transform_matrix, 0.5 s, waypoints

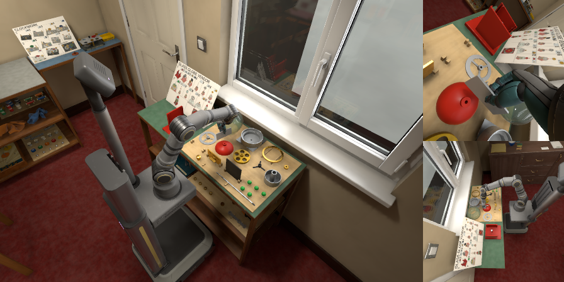R 492 20 926, 9 -23 -97, 16 96 -21, 0, tips 13 34 104, 20 46 105, 4 47 105. Base. Camera -236 -647 1920, 47 49 -74, 73 -69 0
matrix: -0.982 0.165 0.092 0.492 0.140 0.964 -0.228 0.020 -0.126 -0.211 -0.969 0.926; gripper: 0.000; thumb: 0.013 0.034 0.104; index: 0.020 0.046 0.105; middle: 0.004 0.047 0.105
base: 0.000 0.000 0.000

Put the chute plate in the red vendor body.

matrix: -0.880 -0.436 0.189 0.465 -0.461 0.879 -0.122 0.115 -0.113 -0.194 -0.975 0.951; thumb: 0.015 0.049 0.099; index: 0.018 0.038 0.101; middle: 0.004 0.039 0.101
